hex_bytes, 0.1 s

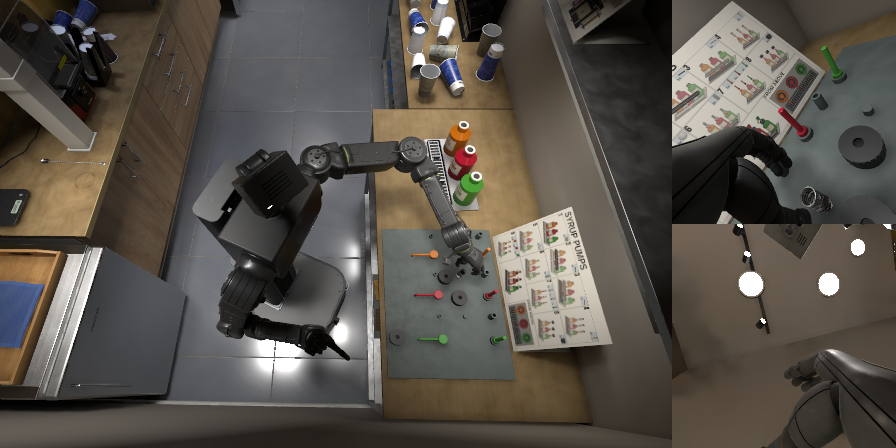R -13 903 75, 65 -57 -50, -51 -82 26, 81, tips 13 -10 103, 18 89 104, 3 90 105, -11 90 102, -24 88 86. L 438 1182 369, 0 100 -1, -91 0 41, 42, tips 13 -12 104, 20 -66 105, 5 -67 105, -8 -34 55, -18 -33 50. Base. Camera 1275, -1 91 42, 100 1 0

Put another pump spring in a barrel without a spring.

8008008008008008000008008008008008008008008008008008008008008008007FA7F387E80080080086B7FF7DB800800826800800827801800800800800800800800800800
